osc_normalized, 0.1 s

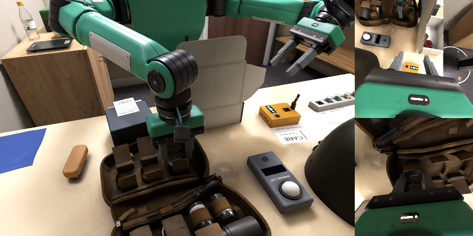R 775 -126 38, 0 -1 -100, 9 -100 1, 47. L 675 183 180, 0 -71 -71, -100 0 0, 56. Base. Camera 1126 -191 406, -80 16 -58, 23 97 -5

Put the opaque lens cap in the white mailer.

[-0.010, -0.001, 0.036, 0.005, -0.008, 0.000, 0.31, 0.000, 0.000, 0.000, 0.000, 0.000, 0.000, -0.03, 0.000, 0.000, 0.000]
